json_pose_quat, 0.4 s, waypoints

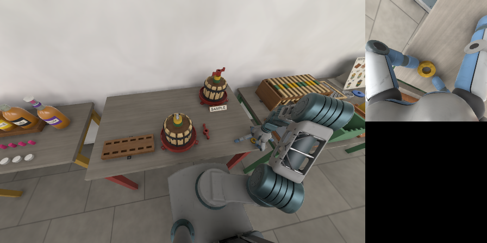R 286 -410 -8, 0 1 -100, 99 -16 0, 46, tips 0 -33 128, 126 0 136, 0 33 128, -124 0 138. Base. Head -12 54. Camera 11 148 758, 58 -12 -81, -21 -98 0
{"arm": {"position": [0.286, -0.410, -0.008], "rotation": [0.002, -0.763, -0.647, -0.002], "gripper": 0.046, "thumb": [0.000, -0.033, 0.128], "index": [0.126, 0.000, 0.136], "middle": [0.000, 0.033, 0.128], "ring": [-0.124, 0.000, 0.138]}, "base": [0.000, 0.000, 0.000], "head": [-0.209, 0.942]}

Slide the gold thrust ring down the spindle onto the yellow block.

{"arm": {"position": [0.287, -0.409, -0.009], "rotation": [0.000, -0.763, -0.646, 0.001], "gripper": 0.037, "thumb": [0.000, -0.028, 0.127], "index": [0.123, 0.000, 0.138], "middle": [0.000, 0.028, 0.128]}}
